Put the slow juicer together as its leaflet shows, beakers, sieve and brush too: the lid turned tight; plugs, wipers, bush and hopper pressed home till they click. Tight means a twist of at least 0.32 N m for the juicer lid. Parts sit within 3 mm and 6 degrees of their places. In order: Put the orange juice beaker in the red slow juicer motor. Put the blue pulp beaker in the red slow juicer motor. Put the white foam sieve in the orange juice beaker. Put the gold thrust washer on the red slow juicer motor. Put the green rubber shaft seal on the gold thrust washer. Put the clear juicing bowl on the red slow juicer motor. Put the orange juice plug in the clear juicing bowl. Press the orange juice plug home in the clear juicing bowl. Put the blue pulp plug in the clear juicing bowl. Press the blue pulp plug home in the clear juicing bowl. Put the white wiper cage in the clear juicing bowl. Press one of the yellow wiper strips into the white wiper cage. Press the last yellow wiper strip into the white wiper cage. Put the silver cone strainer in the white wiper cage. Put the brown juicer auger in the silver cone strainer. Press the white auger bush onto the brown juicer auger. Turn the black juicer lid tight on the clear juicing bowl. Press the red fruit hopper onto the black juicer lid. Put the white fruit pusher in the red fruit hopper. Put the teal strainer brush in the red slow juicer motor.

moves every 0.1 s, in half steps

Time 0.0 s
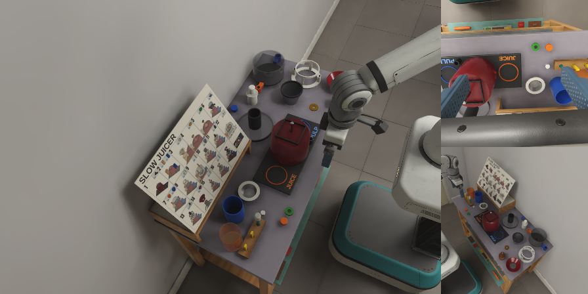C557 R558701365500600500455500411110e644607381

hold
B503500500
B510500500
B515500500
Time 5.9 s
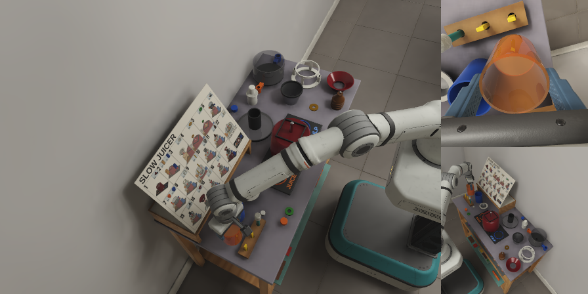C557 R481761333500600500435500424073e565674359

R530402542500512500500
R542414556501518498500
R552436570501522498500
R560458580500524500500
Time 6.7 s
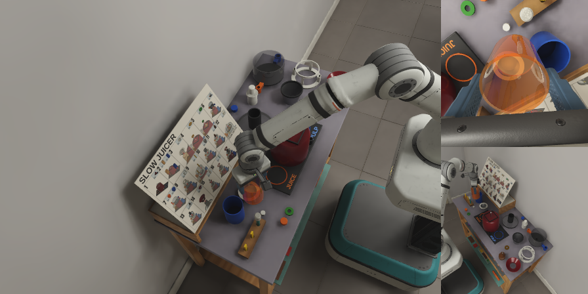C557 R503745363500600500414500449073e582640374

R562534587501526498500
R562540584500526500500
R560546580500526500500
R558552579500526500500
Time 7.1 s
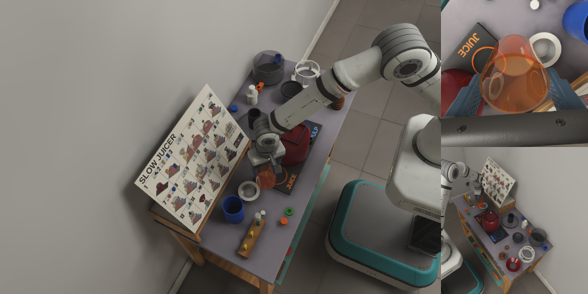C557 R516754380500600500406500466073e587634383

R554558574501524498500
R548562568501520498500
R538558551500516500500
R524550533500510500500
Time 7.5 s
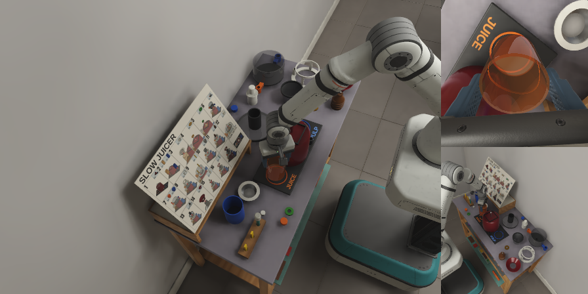C557 R525766392500600499402500479073e585635390

R512532515502506501500
R504514505
R502502501
hold
hold
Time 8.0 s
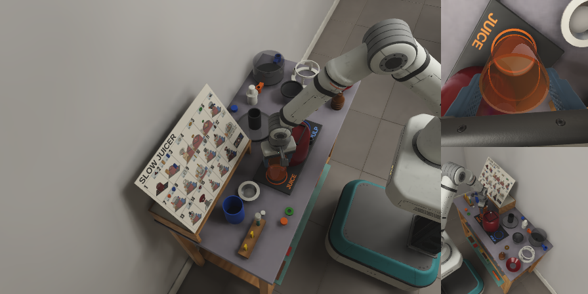C557 R526769394500600500402500481073e584637391

hold
R500514500
R500528500498500499500
R500532500
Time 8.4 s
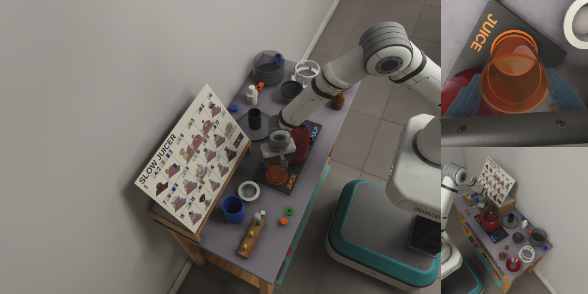C557 R526773394500600500402500481073e582639391

R500522500
R501510498
hold
hold
hold
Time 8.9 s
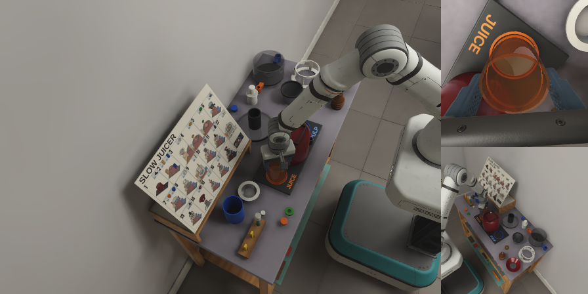C557 R526775394500600500402500481073e581640391

R502502501500500500515
hold
hold
hold
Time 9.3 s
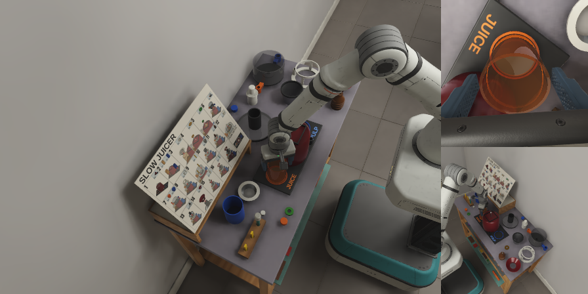C557 R526775394500600500402500481088e581641391

R500498500
hold
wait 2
R500482500
R500464500
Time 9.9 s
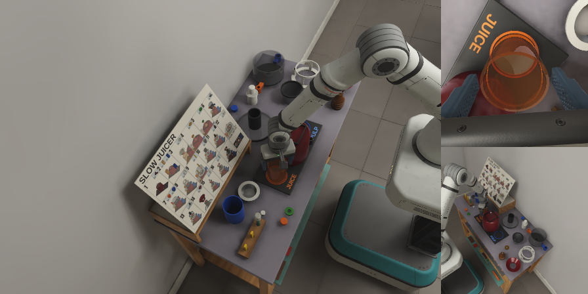C557 R526774394500600500402500481088e581640391

R498448499500498500500
R493446493500496500504
R472450474500486500500
R449460454500476500500
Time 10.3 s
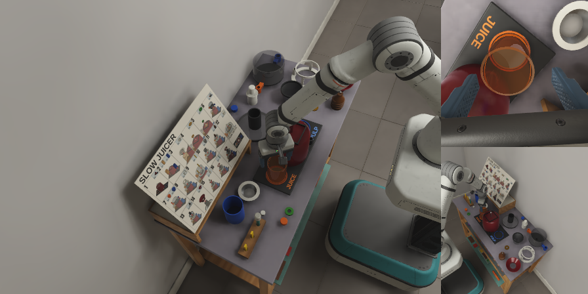C557 R522763391500600500403500475091e586635390

R431474438500468500500
R422488429501464498500
R419500427500462500500
R417506426500460500500
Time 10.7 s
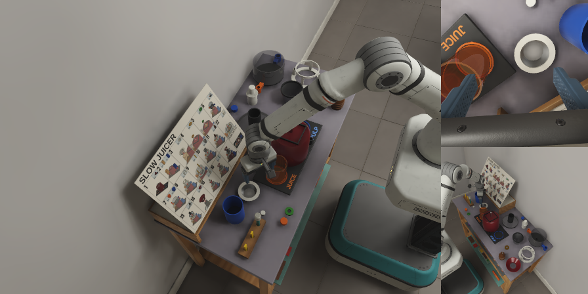C557 R508761378501600500411501454092e580641382

R419512427500460500500
R419518427500462500500
R420522428499464502500
R428524435499466502500
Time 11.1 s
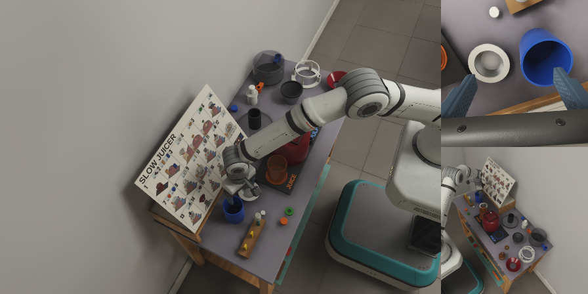C557 R490765362501600500429501429092e570656374

R447524450499474502500
R464522467499482502500
R481512485
hold
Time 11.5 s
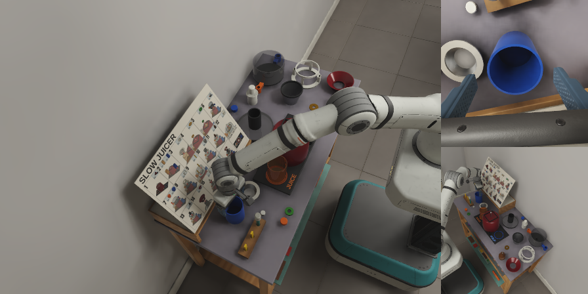C557 R483768356501600500437501422092e565667371

hold
hold
hold
R500512500
R500524500
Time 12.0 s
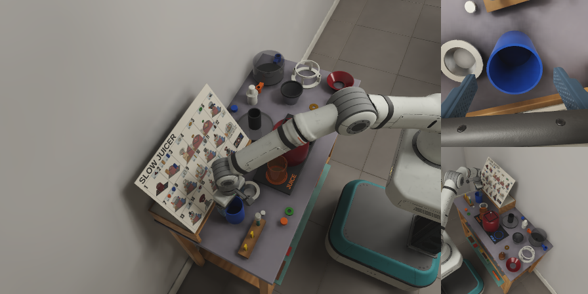C557 R483768356500600500437500422092e565667371

R500536500
R500536500
R500534500
R500528500
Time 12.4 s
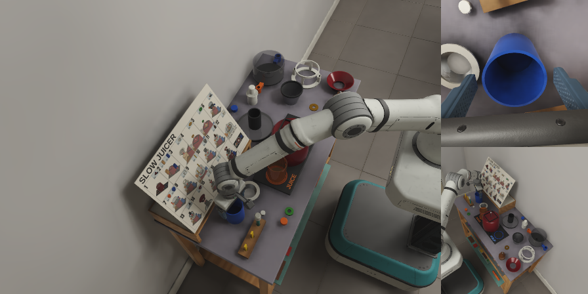C557 R483776356500600500437500422092e563671370

R502516501
hold
hold
R500500500
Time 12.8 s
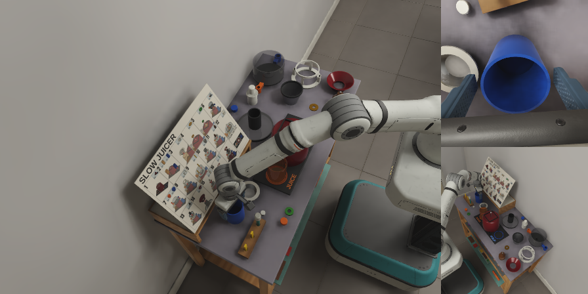C557 R483778356500600500437500422092e563673370

hold
hold
hold
R501498498500500500478
hold
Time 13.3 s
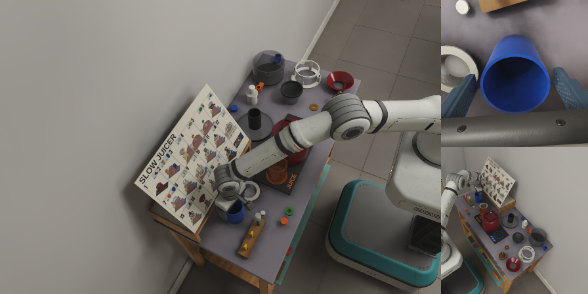C557 R483778356500600500437500422092e563673370

hold
R500500500
hold
R500500500500500500495
R500490500
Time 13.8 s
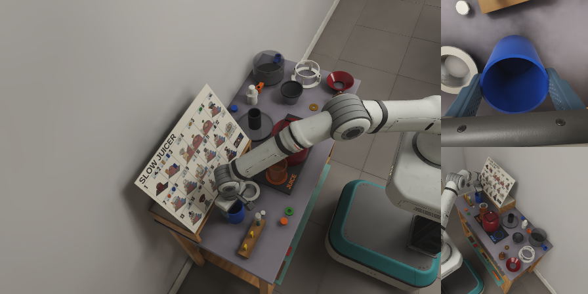C557 R483778356500600500437500422072e563673370

R501472503
R506444509500498500500
R517418521500494500500
R529406536500488500500
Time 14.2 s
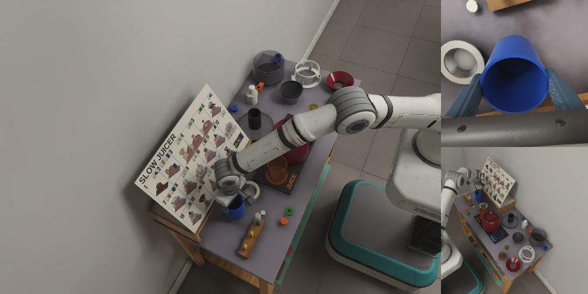C557 R485768358500600500439500421072e566665372

R539406550500484500500
R546414557501482498500
R552418563501480498500
R554422567501478498500
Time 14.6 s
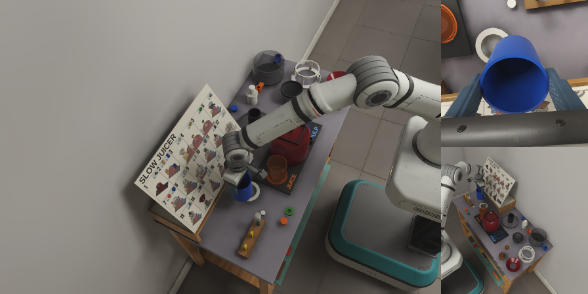C557 R493750369500600500449500414072e575647378

R556428571500476500500
R560432573500476500500
R562436577501476498500
R563440578501474498500
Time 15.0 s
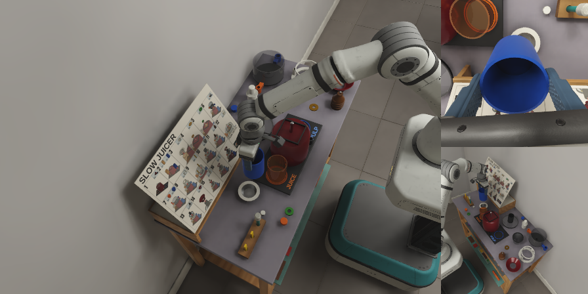C557 R504738382500600500462500407072e588633385

R562446580501474498500
R564448581501474498500
R566452582501474498500
R567456583500472500500
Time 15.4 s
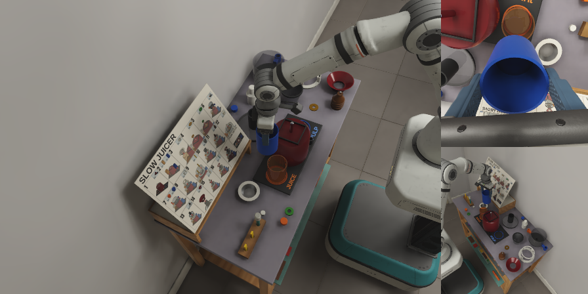C557 R518726400501600500482500402072e601623392

R566462585500472500500
R567468587501472498500
R568474589501472498500
R568482589501472498500
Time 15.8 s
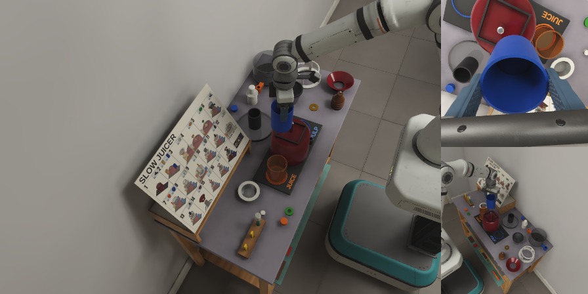C557 R530719415501600500500500400072e612617398

R571492588501470498500
R571508588501470498500
R568524586500472500500
R562544580500476500500
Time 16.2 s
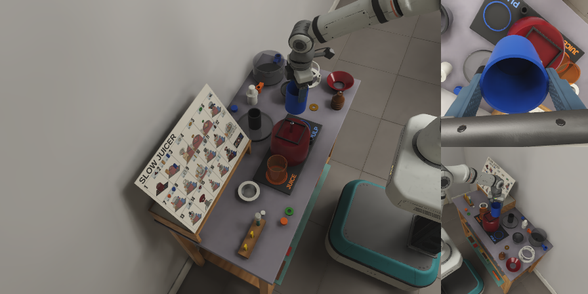C557 R547720436501600500523500403072e620614403

R553566569501478498500
R540588553503482499500
R526602534502488501500
R515608517500494500500
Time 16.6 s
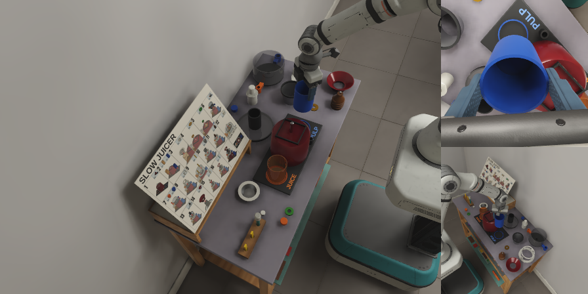C557 R555737447501600500535500406072e616617410

R506612506
R501612503
R500608500
R501590498
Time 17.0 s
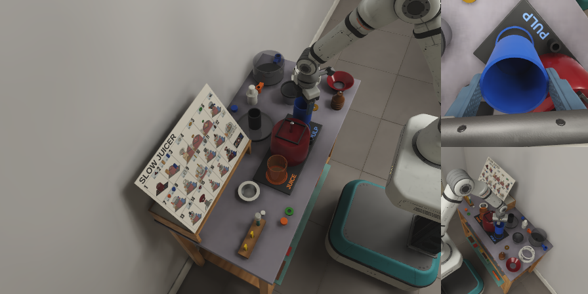C557 R556760448501600500536499407072e604626418

R500566500
R500538500
R500516500
hold
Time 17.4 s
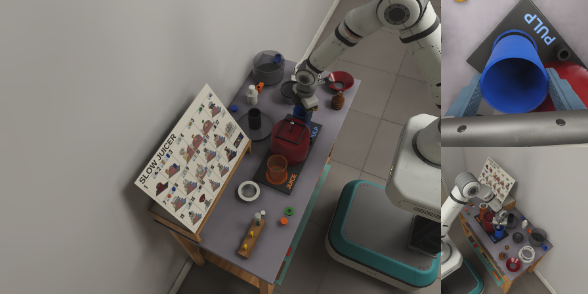C557 R556770448501600500536500407072e599632422

hold
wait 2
R502512501
R502526501
R502528501
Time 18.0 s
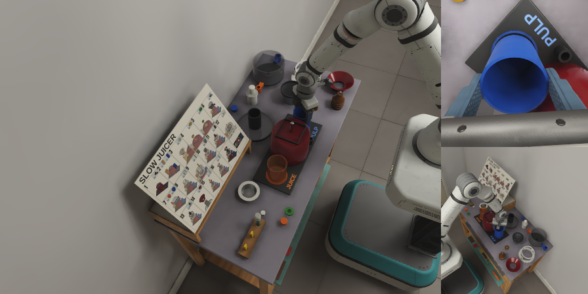C557 R556771448501600500536500407072e597633423

R500520500
hold
hold
R500500500
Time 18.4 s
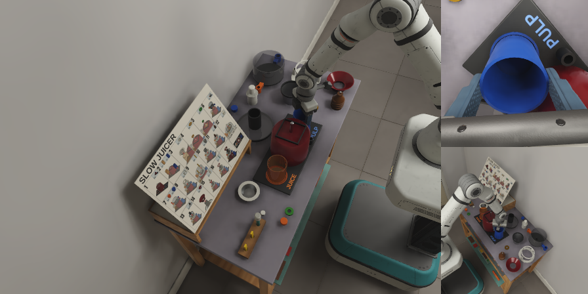C557 R556775448501600500536500407072e596635424

hold
hold
R500500500500500500516
hold
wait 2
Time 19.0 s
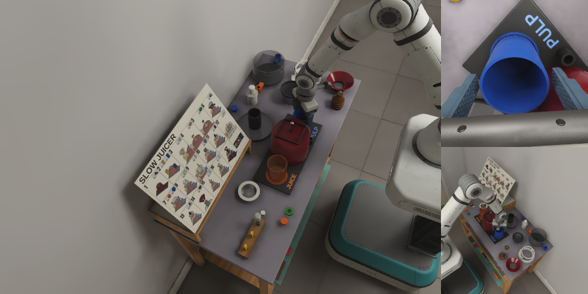C557 R556775448501600500536500407088e596635424

hold
hold
R500482500
R500464500
R500448500
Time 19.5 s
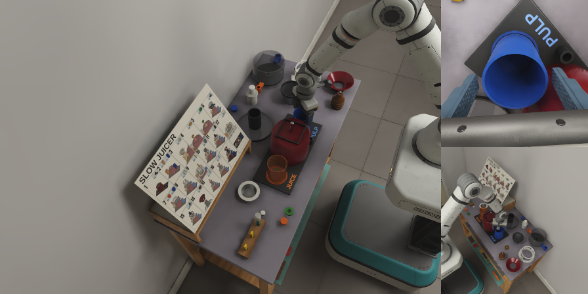C557 R556773448501600500536500407088e598633422

R499438497
R494422491500506500500
R486408481500512500509
R471404464500520500500
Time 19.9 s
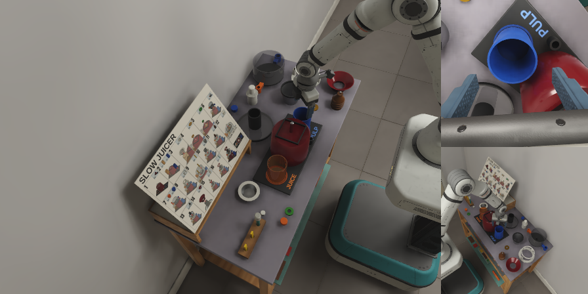C557 R555756446501600500532500405088e606625416

R459412449500526500500
R450430438500534500500
R446448433500538500500
R443466431498540499500
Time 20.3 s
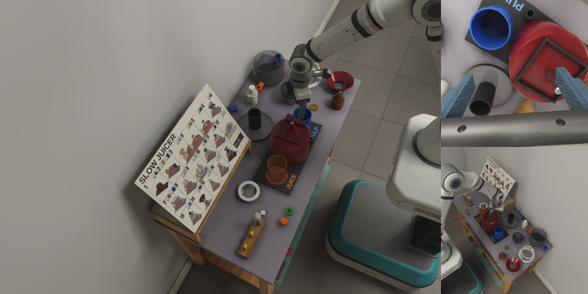C557 R547742436501600501514501401097e609620407

R443478431500540500500
R443490431499538502500
R444498429499538502500
R443506431499540502500
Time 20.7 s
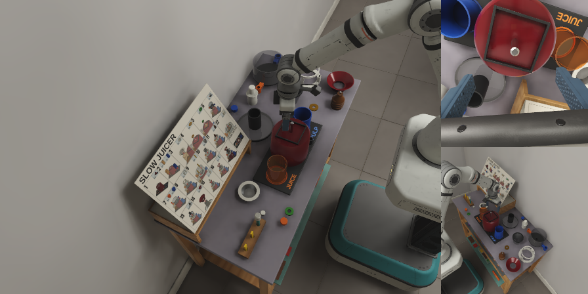C557 R535738422501600500487501401097e604622401

R443512431500540500500
R443520431500540500500
R443526431499540502500
R443534431499540502500
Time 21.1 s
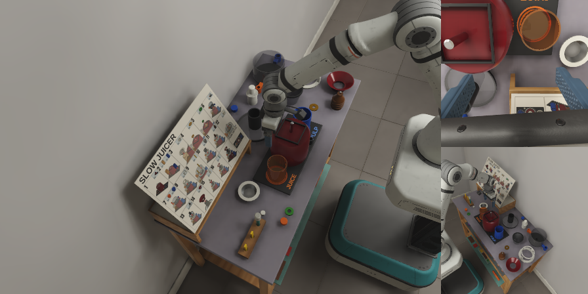C557 R522742406501600501456501410097e595627395

R443540431499538502500
R444548429499538502500
R443558431499538502500
R446568433500538500500
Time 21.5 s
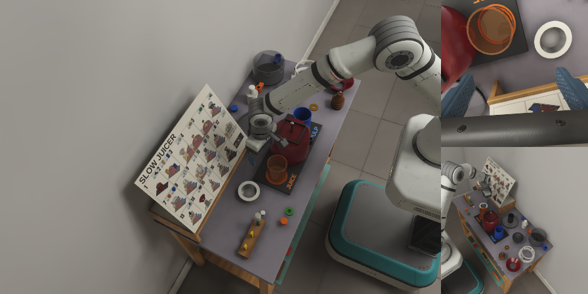C557 R510752392501600500433501426097e584636389

R448578437500536500500
R454588446499530502500
R462594456499526502500
R472598467499520502500
